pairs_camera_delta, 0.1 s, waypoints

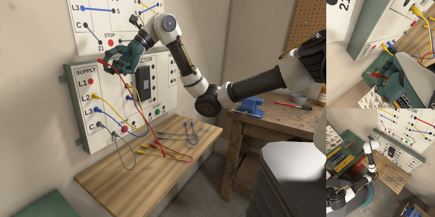R -189 -138 553, -72 39 -58, -23 66 72, 1, tips 18 35 106, 19 56 108, 7 45 63, -10 42 56, -22 42 51. Base. Camera 549, -2 -91 -41

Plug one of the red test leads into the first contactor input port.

position x=-24 y=-7 z=+17 rotation rx=+0.0 ry=+6.0 rz=+2.6 grip=-1 thumb thumb_x=+2 thumb_y=+13 thumb_z=-8 index index_x=+3 index_y=-16 index_z=-10 middle middle_x=+0 middle_y=-1 middle_z=+1 ring ring_x=+0 ring_y=+0 ring_z=+0 little little_x=+0 little_y=+0 little_z=+0 | base forward=+0 left=+0 turn_left=+0.0
